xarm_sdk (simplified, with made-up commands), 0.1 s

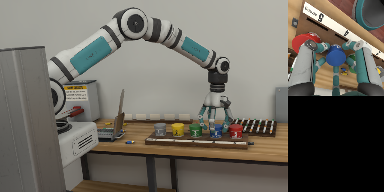R 559 -419 61, -3 8 -100, 40 92 6, 64, tips 0 -40 146, 38 -12 146, 23 32 146, -24 33 146, -38 -12 146. Base. Camera -590 -599 427, 91 38 -18, 37 -92 -9
arm.set_servo_cartesian([558.6, -418.6, 60.5, 176.4, -3.4, 156.9])
arm.set_gripper_position(346)
arm.move_thumb(0.0, -40.3, 146.3)
arm.move_index(38.3, -12.2, 146.2)
arm.move_middle(23.1, 32.4, 146.3)
arm.move_ring(-23.7, 32.9, 146.2)
arm.move_little(-37.9, -11.9, 146.5)
base.move(0.0, 0.0, 0.0)

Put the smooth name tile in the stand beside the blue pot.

arm.set_servo_cartesian([558.6, -419.3, 70.2, 176.4, -3.4, 156.9])
arm.set_gripper_position(342)
arm.move_thumb(0.0, -40.3, 146.5)
arm.move_index(38.2, -11.9, 147.0)
arm.move_middle(23.3, 32.2, 146.7)
arm.move_ring(-23.0, 32.4, 146.6)
arm.move_little(-39.0, -12.6, 146.3)
base.move(-0.1, -0.2, 0.0)
